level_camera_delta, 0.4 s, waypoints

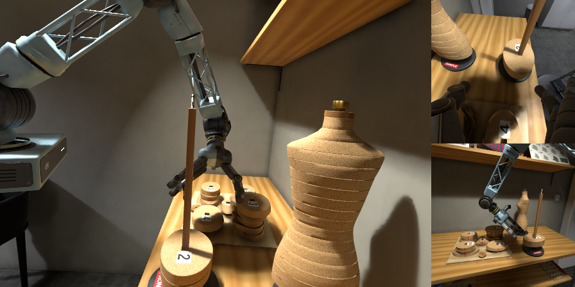R 11 276 659, 1 71 -71, -100 -1 -2, 136, tips 0 -81 176, 30 124 157, 0 78 178, -30 124 157. Camera 449, 1 17 98, 100 -7 0

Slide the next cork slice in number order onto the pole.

R629486611499505500501t500500500i500500500m500500500r500500500
